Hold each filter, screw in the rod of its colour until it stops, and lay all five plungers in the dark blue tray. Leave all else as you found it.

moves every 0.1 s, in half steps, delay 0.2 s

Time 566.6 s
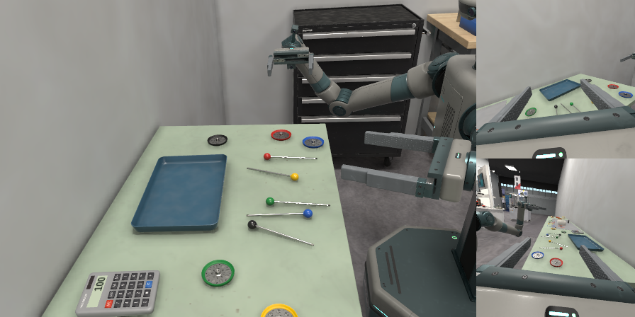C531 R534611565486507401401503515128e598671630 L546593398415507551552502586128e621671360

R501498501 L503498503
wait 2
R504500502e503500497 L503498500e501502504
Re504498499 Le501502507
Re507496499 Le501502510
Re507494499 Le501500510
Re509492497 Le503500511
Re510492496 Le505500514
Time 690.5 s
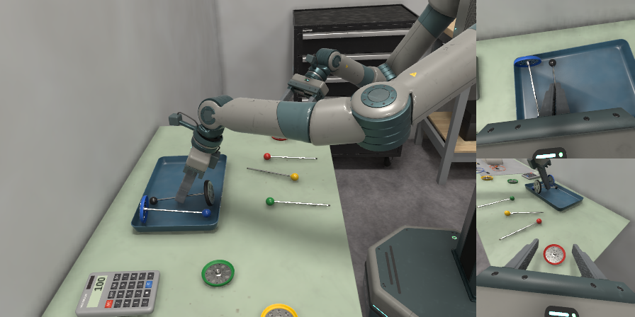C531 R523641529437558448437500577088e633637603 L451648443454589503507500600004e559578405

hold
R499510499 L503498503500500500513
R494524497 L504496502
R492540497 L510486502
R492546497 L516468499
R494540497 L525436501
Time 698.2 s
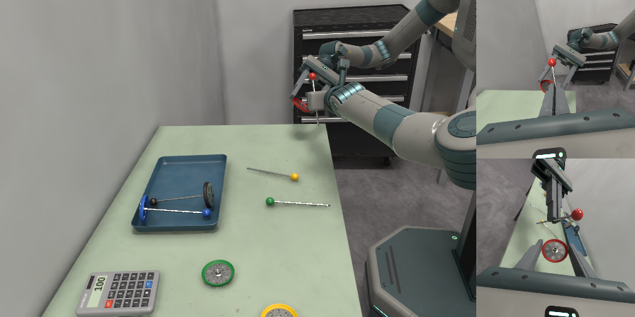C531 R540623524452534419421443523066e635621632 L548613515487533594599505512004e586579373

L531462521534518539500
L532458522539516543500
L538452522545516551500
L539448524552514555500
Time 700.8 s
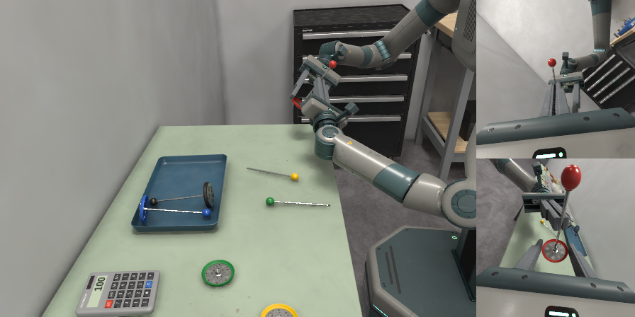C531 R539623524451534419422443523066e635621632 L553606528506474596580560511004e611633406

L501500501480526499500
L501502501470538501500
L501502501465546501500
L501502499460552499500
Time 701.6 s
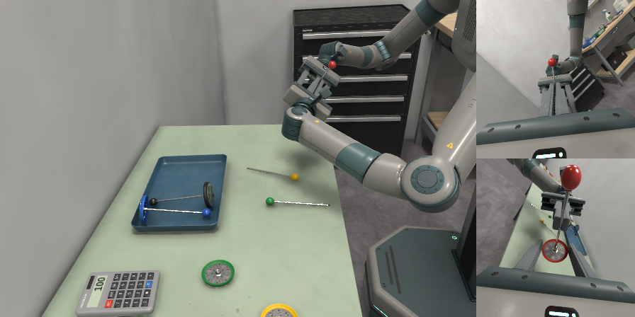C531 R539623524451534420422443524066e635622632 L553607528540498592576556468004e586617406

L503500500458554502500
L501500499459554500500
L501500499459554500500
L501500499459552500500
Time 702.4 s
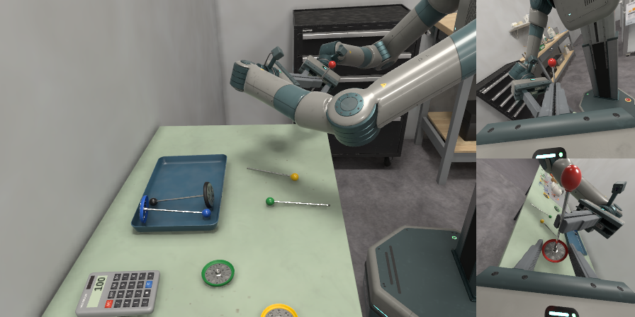C531 R539623525451534420421443524066e635622632 L553607528585531543537525410004e555591437

L509490497e487470512
L509490497e493480498
hold
R501502499501500499500
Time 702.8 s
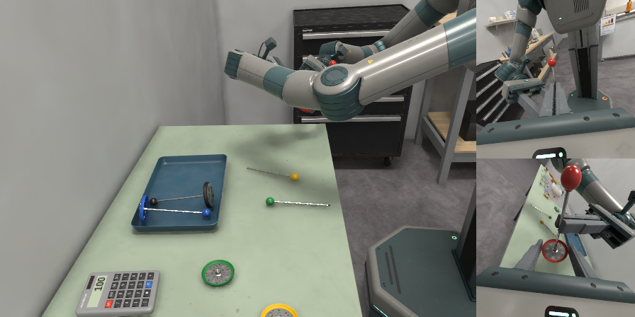C531 R540623524451533419422442523066e635621632 L553607528590535528524515404004e550582445

hold
hold
L504496499501500499536
hold
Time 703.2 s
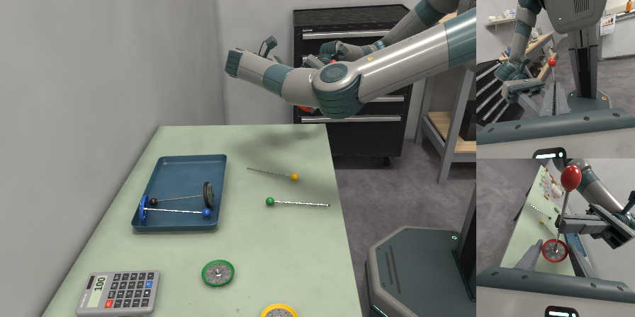C531 R540622524452533419422442523066e635621632 L554606527589535527524515404004e549580444

L503498497
hold
R500498497501500499500 L502498496501498504500
R497498494504500499500 L500496492504496513500
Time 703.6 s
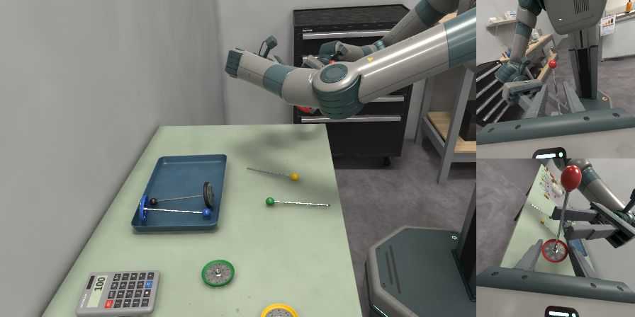C531 R540623524452534419421443523066e635621632 L554606528590535528524515404040e550581444

R495502489510502496500 L496494482509488524500
R489506480519504493500 L494492467515480539500
R485508473527506491500 L490490454519470551500
R481508468531508489500 L486488444520462559500
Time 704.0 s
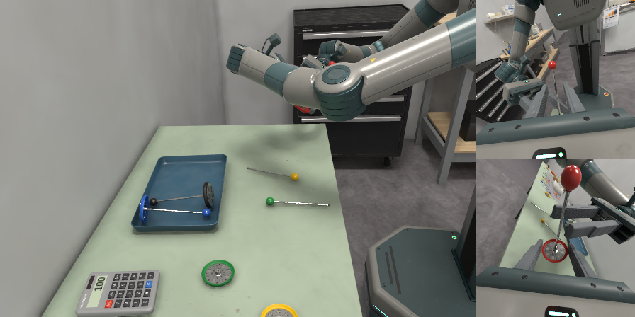C531 R539624524452537421421443522066e633621631 L553606526585541532526520405040e550580440

R480508467533508488500 L483490442518454560500
R478510468533508488500 L480490439516450557500
R477510470533508488500 L478492439513446551500
R478510471533508488500 L476494437510442546500
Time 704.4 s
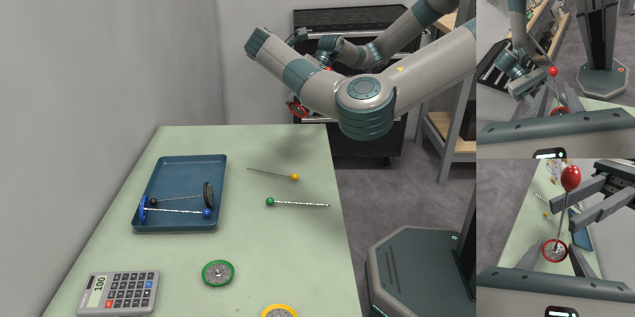C531 R536625518452553430418445515066e623621624 L551604517558561553536540415040e555577414

R478510471533508488500 L475496436506438541500
R478510471531508489500 L473496434505436537500
R479510473531508489500 L472498433501436533500
R479510473531508489500 L471500431497434525500
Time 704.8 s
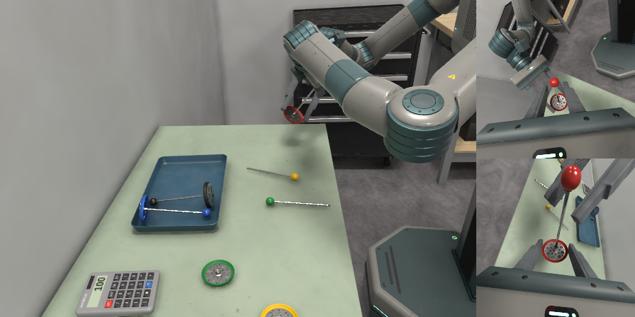C531 R531628513453568444415449509066e610618615 L546604507518569570549555432040e569574388

R481508474531508489500 L471502431494432517500
R481508477530508488500 L471504434494430506500
R485506481524506491500 L475504444500424489500
R490504487517506495500 L483502461512416464500e516504490
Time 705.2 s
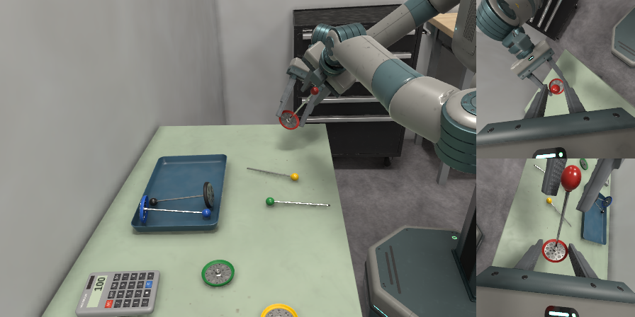C531 R528630508456580460412453504066e597612603 L541605495481571568563562453040e583570372

R496500493509504497500 L491500479527408441500e507512499
R500498497504502499500 L497500491539402425500e503516503
L500500497546398418500
L501500501549396415500
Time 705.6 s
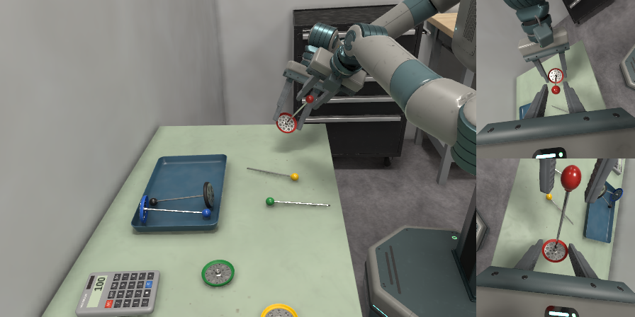C531 R525631506458585469410456502066e590608595 L538605488465572560588546495040e587570368

L503498503550394414500
L503498503550394414500
L503498503550396414500
L501498501550396414500e504528507
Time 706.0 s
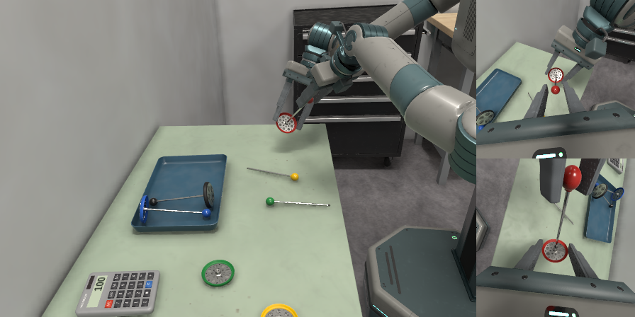C531 R525631505458586470410456502066e590608595 L538605488465572560582493556040e588574369

L501498501550396414500
L503498500549394415500
L504498502549394415500
L503498503549396415500
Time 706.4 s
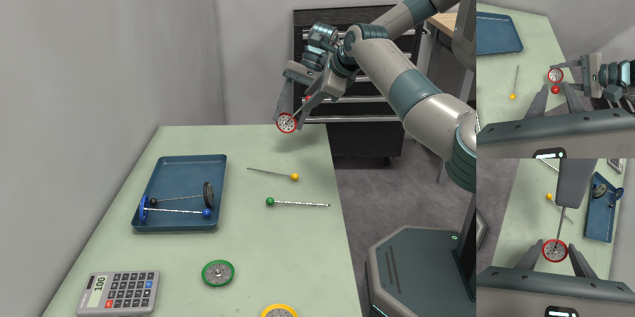C531 R525631505458586470410456502066e590608595 L538605488466572560521444580040e589579370

L503498503550396416500e504536516
L501498501549396415500
L503498503550396416500
L501498501549398418500
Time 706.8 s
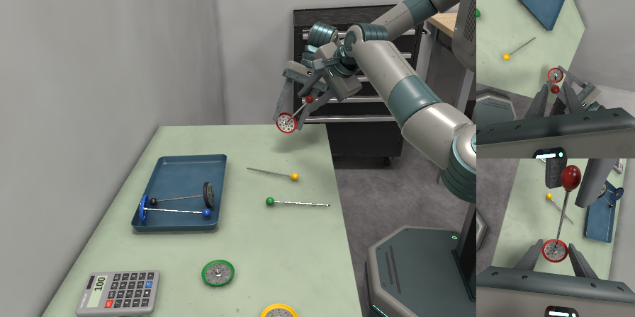C531 R525631506458586470410456502066e590608595 L538605488465572560446432551040e589585373

L503498503543410426500
L503498500533432444500
L504498502521456464500
L503498500510476482500
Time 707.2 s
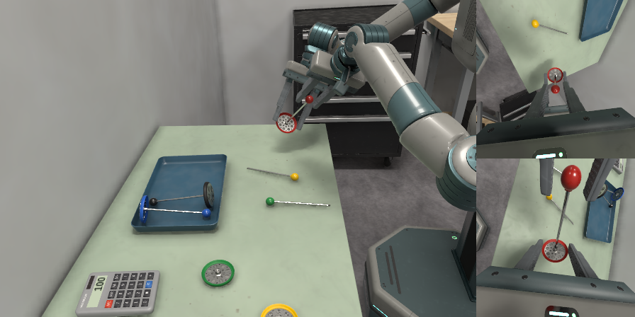C531 R525631506458586470410456502066e590608595 L538605488465572560408462492040e590592376

hold
hold
L503498503
hold
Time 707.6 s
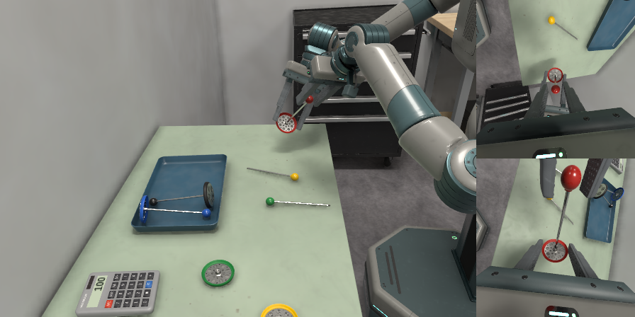C531 R525631505458586470410456502066e590608595 L538605487465572559407474476040e591595378

hold
hold
R503498503 L503498503
L503498506
R501498504 Le497496500
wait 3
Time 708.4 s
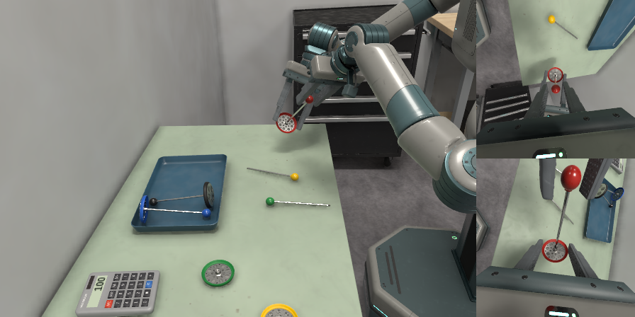C531 R525631506458586470410456502066e590608595 L538605488465572559407474476040e590595378

L503498500500500500460
hold
hold
hold
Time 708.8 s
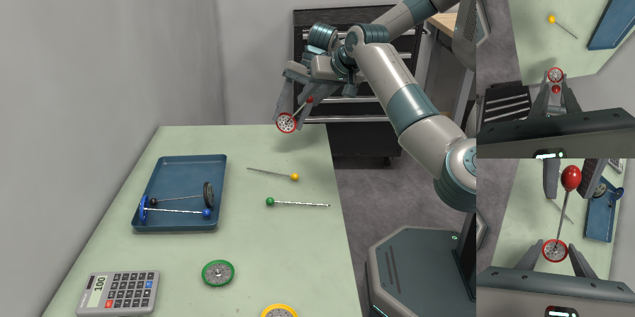C531 R525631506458586470410456502066e590608595 L538605488465572559407474476021e590594378

L504498502497504503500
L504498502484532526500
R504496502500498500500 L504498502468566553500
L501498501454594577500
R504496502501496499500 L501498501448606585500
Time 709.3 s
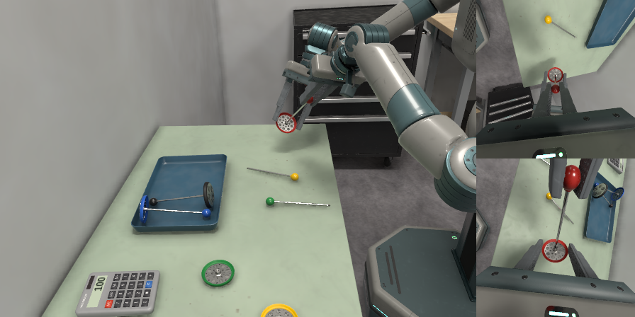C531 R525631506458585470410456502066e590608595 L538605488464572559407466485020e590594378

R501498501501496499500 L501498501447608589500
R503498500503496497500 L503498500447610589500e492456480
R504498502501496499500 L504498502447610589500
R504496502501496499500 L504496502447610589500
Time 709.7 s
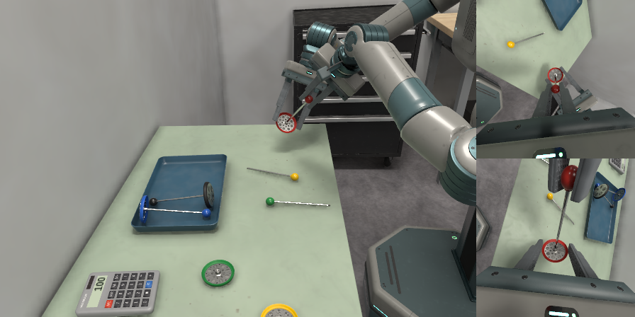C531 R525631506460586469409458500066e589607595 L538605488465572560444433548020e590587374

R503496503503496500500 L503496503447608589500
R503496503504494499500 L501496501447608589500e492462488
L501498501447608589500
R504498502504496499500 L503498500447610589500
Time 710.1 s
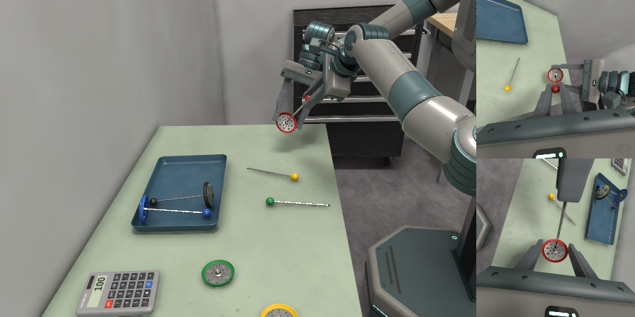C531 R525631506462587469409459498066e589606595 L538605488465572560522444580020e588581371

R504498502503496500500 L503498500445610591500
R504498502503496500500 L501498501447610592500
R504498502501496499500 L501498501448608591500
R504498502503496497500 L501498501448608591500e494468494
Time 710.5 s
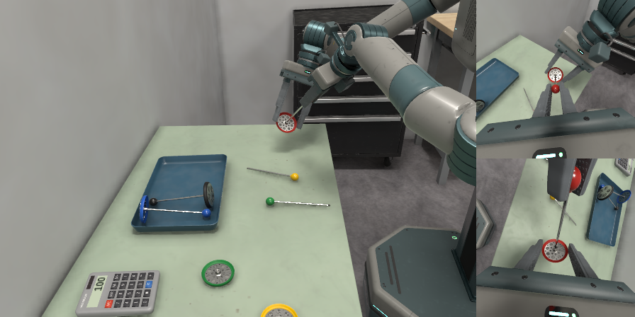C531 R526631506463588470408460496066e588605595 L538605488465572560584496553020e588575369

R503498500503496497500 L501496501447608589500
R503498500503496497500 L501496501447608592500
R503498500501496499500 L501498501448608591500
R504498502501496499500 L501498501448610591500
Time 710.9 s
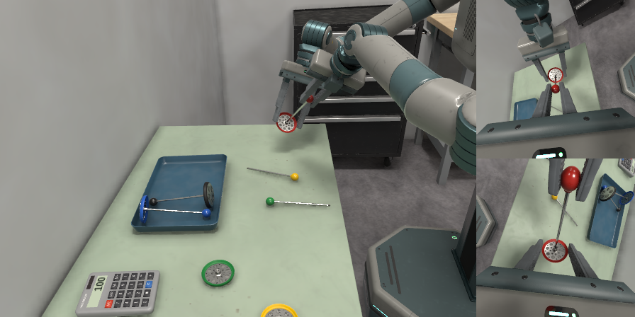C531 R526631506465589470408462493066e587604594 L538605488465573559585551488020e587570368

R504498502500496497500 L501496501448610591500
R504498502500496497500 L501496501448608591500
R501498501500496497500 L501496501448608591500e496474496
R501498501503496497500 L503498503448608591500
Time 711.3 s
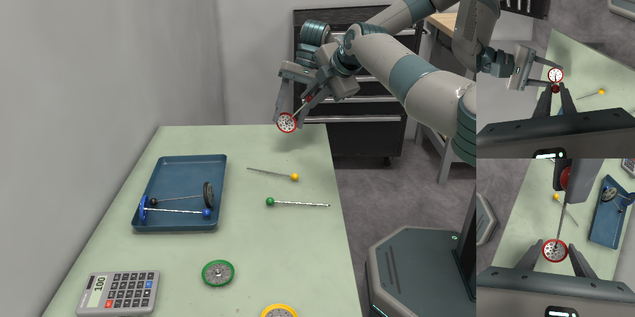C531 R526631506467590470407463491066e586604594 L538605488466573560524568431020e586566368

L503496503447608592500
R504498502501498499500 L504498502448610591500
R504498502 L504498502447610589500
L504498502450606586500
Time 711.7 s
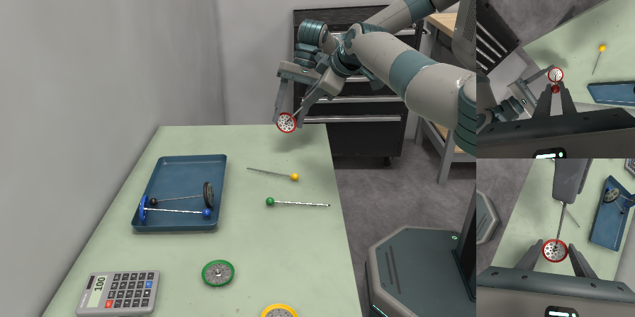C531 R526631506470591470407465488066e585602594 L538605488465572559446536424020e586562367

L503498503462576564500e493480501
L501498501479542536500
hold
hold
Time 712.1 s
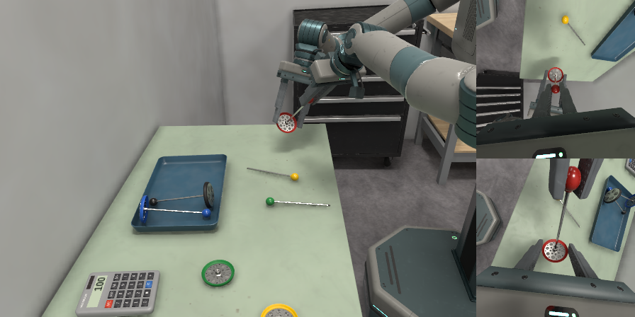C531 R526631506470591470407465488066e585602594 L538605488465572560408486463020e585558367

hold
hold
L501496501500500500513
hold
hold
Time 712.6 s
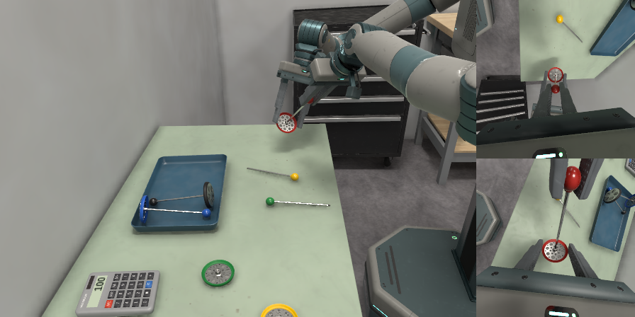C531 R526631506470591470407465489066e585602594 L538605488465572560407483466020e585557366

L504498502
L504498502507484487500
L504498502522450460500
L503498503538418433500
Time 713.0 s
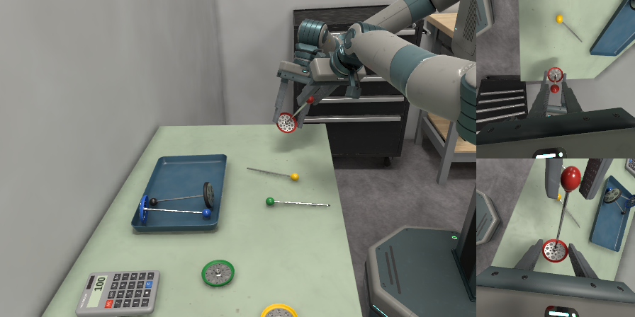C531 R526631506470591470407465488066e585602594 L538605488465572560407483466033e585557366

L503500503547398416500
L503500503552392412500
R501496501499502501500 L504498502553390411500
L504498502553390411500e503520503
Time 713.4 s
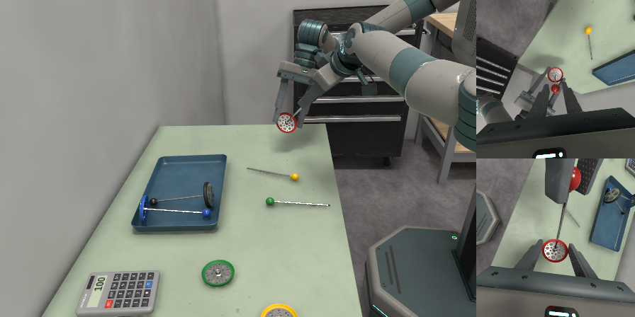C531 R526631506470591470407465488066e585602594 L538605488465573559433525430033e585560367

R501498501499504501500 L504498502553390411500
R503498500499502501500 L503498503553392411500
R503498500497502503500 L503500503555392409500
L501498501555390409500
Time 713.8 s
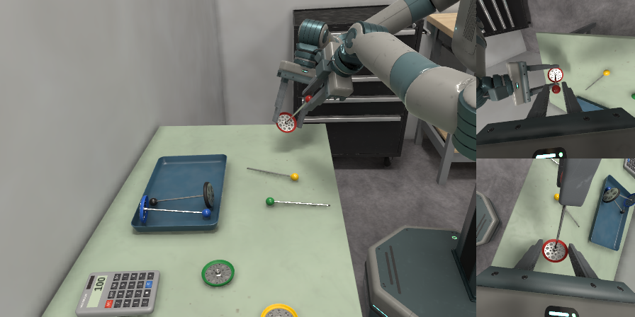C531 R526631506469590470407465490066e586603594 L538605488465573559509565425033e586563367

R501498501497502503500 L501498501552390409500
L501498501552390409500e500526508
R503498503500504503500 L503498503553390411500
L504498502553390411500
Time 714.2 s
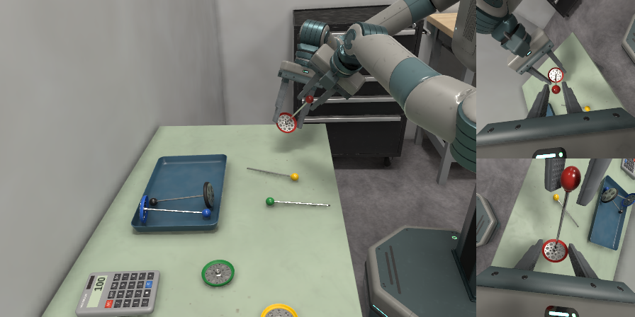C531 R526631506467589469407463491066e586603594 L538605488465573559578558475033e587568368

R504498502500504503500 L504498502553390411500
L504498502553392411500e504526507
R501498501499502501500 L501498501553390411500
R501496501497502503500 L501498501553390411500
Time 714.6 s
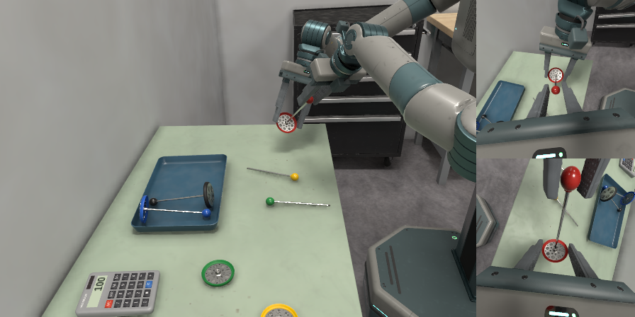C531 R526631506466589470408462493066e587604594 L538605488465572560590507543033e587573369

L501498501552390409500
R503498500497502503500 L503498503552392409500
R501498501499502501500 L503498503553390411500e502534517
R503498503499502501500 L503498503552390412500
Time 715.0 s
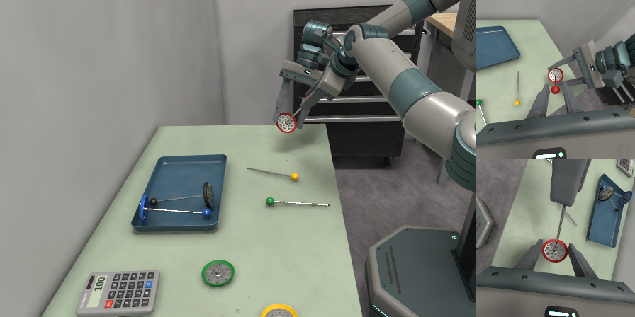C531 R526631506464588469408461494066e587605595 L538605488465572560536452580033e588578370

R503498503499502501500 L501498501552390412500
R504498502500502503500 L503498500552392409500
R501498501500502503500 L501498501552390409500e502540520
L503498503552390409500
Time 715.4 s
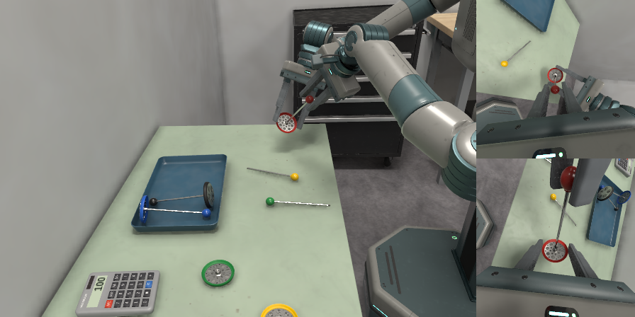C531 R526631506463588469408460496066e588605595 L538605488465572560457431558033e589584373

R501496501499502501500 L503498503552390409500
L504498502544406425500
L503500500528440451500
hold
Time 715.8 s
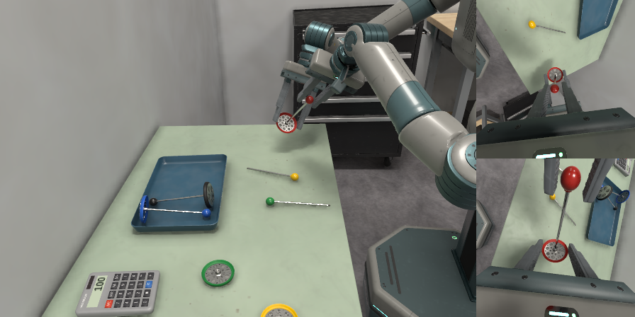C531 R526631506462587470409459497066e588605595 L538605488465572560408461494033e590591376

hold
L503498503
L503498503500500500500
hold
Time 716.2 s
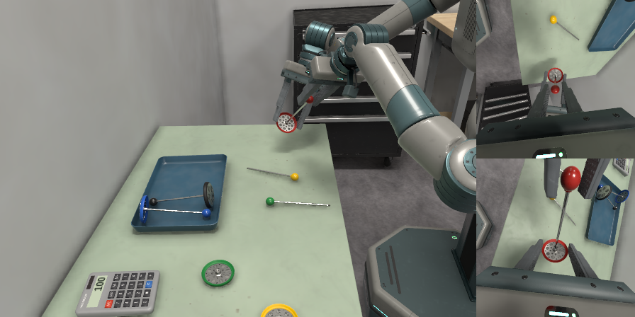C531 R526631506462587469409459497066e588606595 L538605488465572559406476474033e590594378

L503496503500500500467
hold
hold
hold
L501498501498504504500
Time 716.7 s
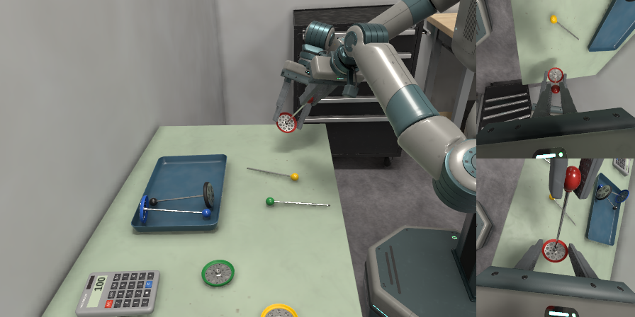C531 R526631506462587469409459497066e588606595 L538605488465573559406476474020e590594378

L503498503485532528500
R503498500501498499500 L503498503467566556500
L504498502456594578500
R503498500501496499500 L503498500450606586500
L503498500447608589500
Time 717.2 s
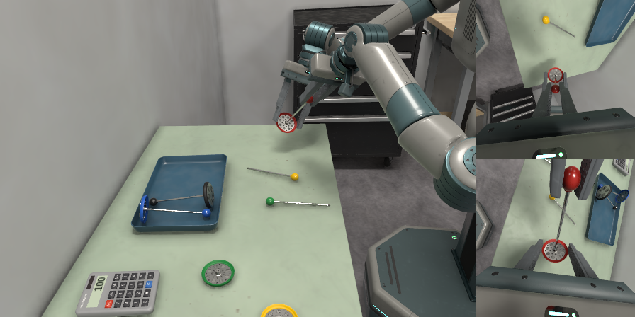C531 R526631506462587469409459497066e588606595 L538605488465572559408463490020e590593377

R503498503501496499500 L501498501445610591500
L501498501447610592500
R503498503503496497500 L501498501448610591500
R504498502 L503498500448608591500e495460486
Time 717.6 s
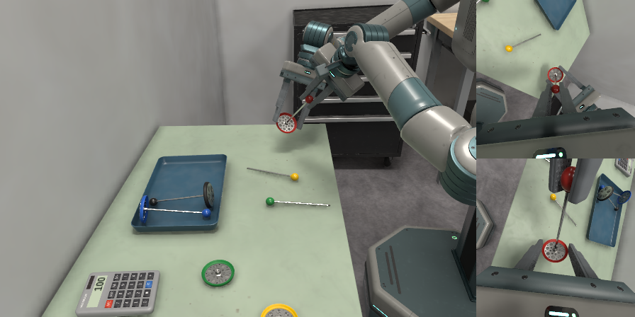C531 R526631506464588469408461496066e588605595 L538605488465572559451432554020e589586374

L503496500447608589500
R504498502501498499500 L501496501445608591500
R503498503501496499500 L501496501447610592500
L501496501447610592500
